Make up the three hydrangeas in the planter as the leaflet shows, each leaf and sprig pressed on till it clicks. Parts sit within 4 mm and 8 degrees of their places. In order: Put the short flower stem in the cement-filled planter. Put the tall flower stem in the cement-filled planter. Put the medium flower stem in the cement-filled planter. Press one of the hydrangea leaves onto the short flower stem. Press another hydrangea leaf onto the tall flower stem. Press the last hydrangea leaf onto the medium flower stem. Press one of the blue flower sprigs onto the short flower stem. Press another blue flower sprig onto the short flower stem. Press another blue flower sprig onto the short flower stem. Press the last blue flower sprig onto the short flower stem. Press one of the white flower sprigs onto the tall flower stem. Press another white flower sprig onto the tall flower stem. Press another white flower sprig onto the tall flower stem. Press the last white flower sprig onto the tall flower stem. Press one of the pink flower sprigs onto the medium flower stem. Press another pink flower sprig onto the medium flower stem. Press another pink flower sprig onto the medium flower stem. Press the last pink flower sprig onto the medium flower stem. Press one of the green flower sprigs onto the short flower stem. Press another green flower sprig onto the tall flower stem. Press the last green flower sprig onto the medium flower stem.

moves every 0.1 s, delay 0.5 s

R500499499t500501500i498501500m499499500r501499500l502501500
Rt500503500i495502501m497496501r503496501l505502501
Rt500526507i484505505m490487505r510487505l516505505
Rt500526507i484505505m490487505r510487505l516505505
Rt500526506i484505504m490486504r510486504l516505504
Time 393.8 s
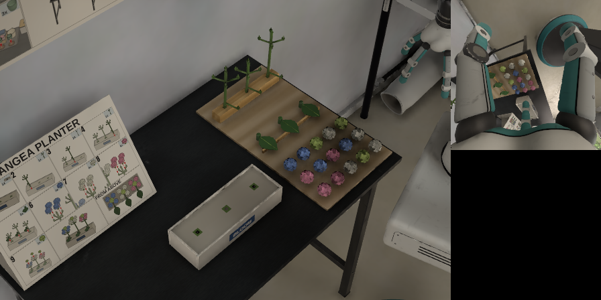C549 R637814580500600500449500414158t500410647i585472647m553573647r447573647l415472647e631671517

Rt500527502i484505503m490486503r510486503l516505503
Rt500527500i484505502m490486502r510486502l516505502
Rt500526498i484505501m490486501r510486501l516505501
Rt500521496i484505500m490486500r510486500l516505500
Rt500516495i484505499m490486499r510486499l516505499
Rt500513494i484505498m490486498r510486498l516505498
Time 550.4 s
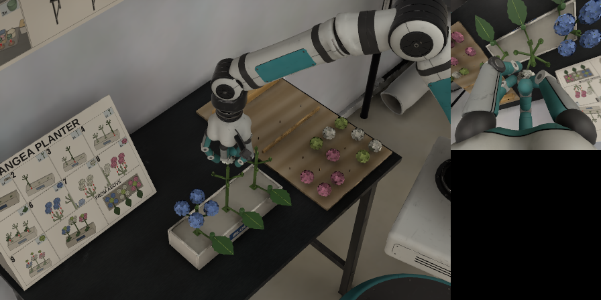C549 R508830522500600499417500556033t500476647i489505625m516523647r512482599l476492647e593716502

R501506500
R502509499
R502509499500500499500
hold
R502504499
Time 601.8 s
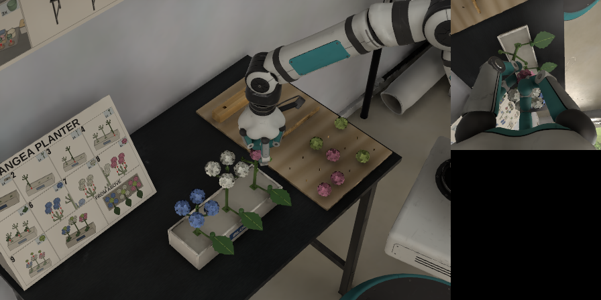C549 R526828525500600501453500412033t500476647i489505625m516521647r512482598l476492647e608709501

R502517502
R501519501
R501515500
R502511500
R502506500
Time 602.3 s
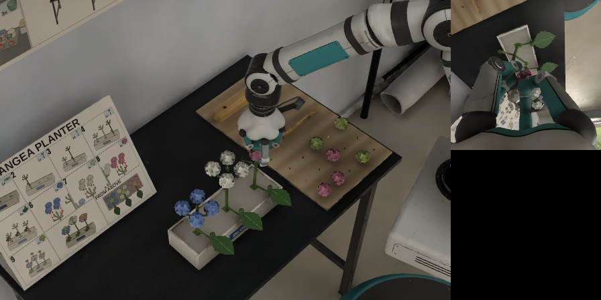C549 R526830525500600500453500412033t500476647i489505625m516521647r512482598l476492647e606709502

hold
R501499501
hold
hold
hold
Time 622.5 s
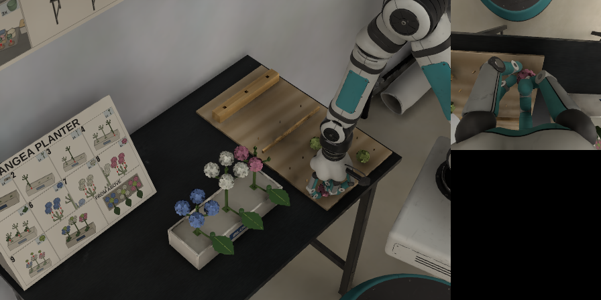C549 R572880535500600500401500512034t500476647i489505624m517522647r513482598l476492647e596719520

R475469503499513499500
R470472503500516500500
R466472503500517500500
R463471504500518500500
R461470504500518500500
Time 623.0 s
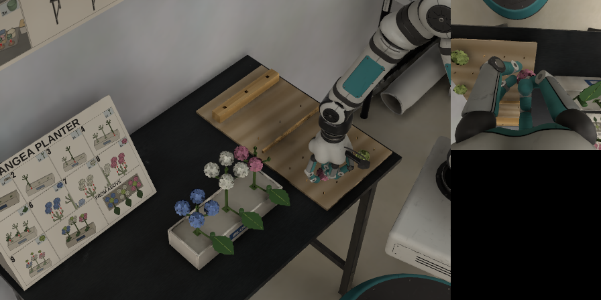C549 R569862536499600501401499515034t500476647i489505624m517522647r513482598l476492647e610709510

R461470504499518500500
R461470504499518501500
R462471504500517501500
R465473503500516500500
R470477503500514500500
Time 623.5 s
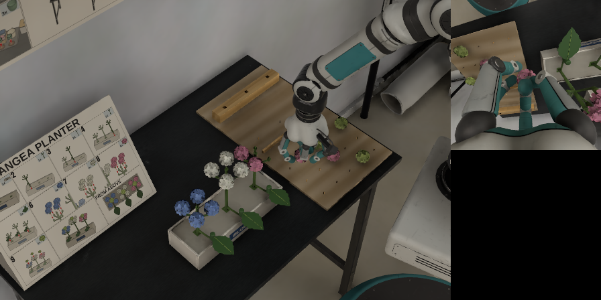C549 R552846538500600501409500542034t500476647i489505624m517522647r513482598l476492647e612708506

R480488502500510500500
R490497501500505501500
R497501501
hold
hold
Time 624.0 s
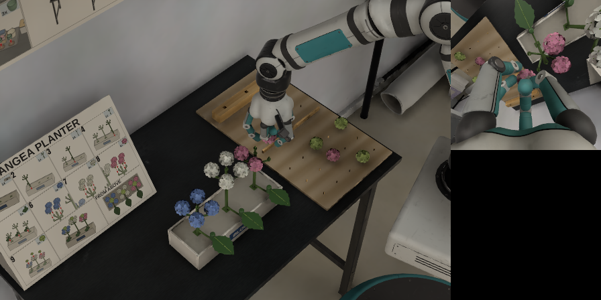C549 R531830540501600500428500569034t500476647i489505624m517522647r513482598l476492647e607710506

hold
R501507499500501500500
R501516499500502500500
R502519499500502500500
R502517500
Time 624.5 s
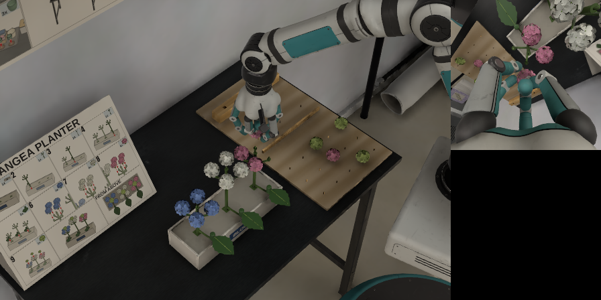C549 R525828540500600500435500576034t500476647i489505624m517522647r513482598l476492647e604711507

R502513500
R501508501
R501504501
hold
hold
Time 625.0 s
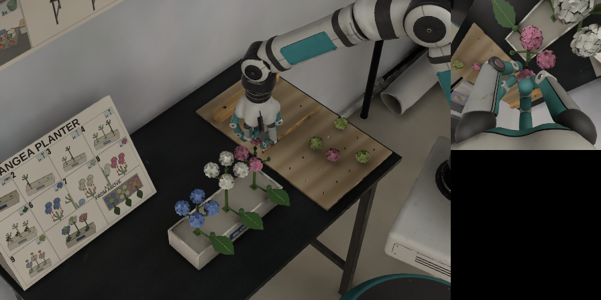C549 R525834540501600500436500577034t500476647i489505624m517522647r513482598l476492647e601712507

hold
R501501502
R501503504
R501504504
R501504502
R501506500m498500500
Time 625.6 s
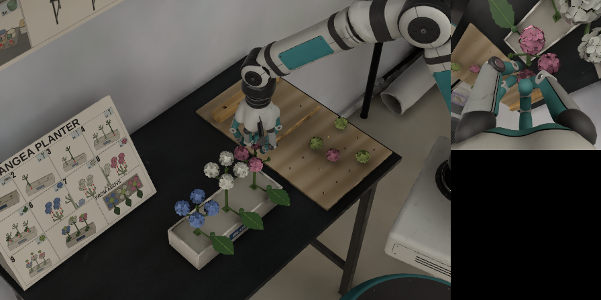C549 R525838540500600500436500577034t500476647i489505624m517522647r513482598l476492647e599714508

R501509499l504502499
R502509499
Rm498498499
R502503499i500500501m499499499l505502498
R501500499
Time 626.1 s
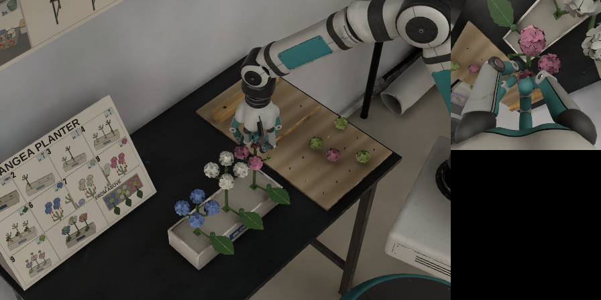C549 R524839542500600500436500577034t500476647i489505624m517522647r513482598l476492646e598714509

R501498499
R502496500l504502498
R502496500
hold
hold
